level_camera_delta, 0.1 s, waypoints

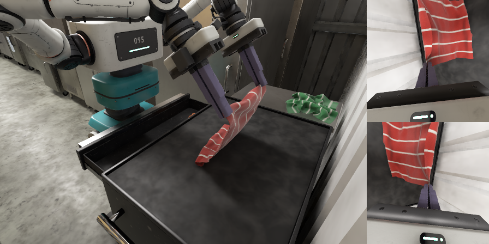R 91 217 396, 52 80 -32, 63 -60 -49, 3. L 230 218 572, 43 80 -42, -63 60 49, 3. Base. Camera 1382, 0 53 85, 100 0 0

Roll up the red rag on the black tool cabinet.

R525466484494500492503 L525467484493500491502 B500500500
